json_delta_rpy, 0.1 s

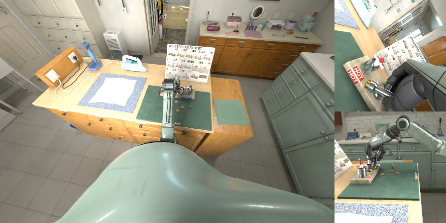R 710 -195 123, 11 -37 -92, 98 -12 17, 13, tips 20 40 148, 30 72 149, 9 72 149, -14 51 68. Camera 100 -13 762, 55 -10 -83, -18 -98 0

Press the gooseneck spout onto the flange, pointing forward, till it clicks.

{"arm": {"position": {"x": 4.1, "y": -2.1, "z": 6.1}, "rotation": {"roll": -3.8, "pitch": 1.3, "yaw": 0.1}, "grip": 0.00}}
